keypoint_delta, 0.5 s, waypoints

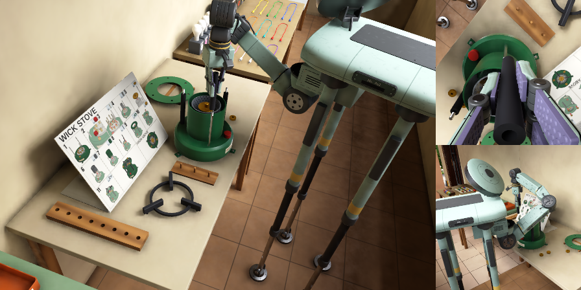R 52 627 963, 0 100 -1, -92 0 -40, 16. Base. Camera 959, 7 67 74, 99 -10 0

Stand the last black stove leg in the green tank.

R498508517485499497515499508 B500500500
